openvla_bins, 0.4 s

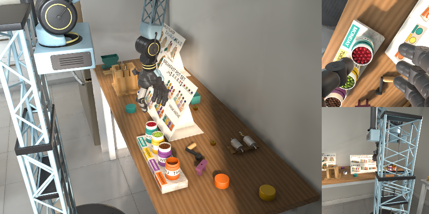R -41 -15 1548, 5 85 52, 67 -41 62, 66, tips 0 -46 176, 30 43 178, 0 44 178, -30 43 178. Base. Camera 969, -3 -87 -50

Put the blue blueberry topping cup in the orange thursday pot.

116 85 169 126 76 100 110 128 128 128 128 128 128 128 128 128 128 128 128 128 128 128
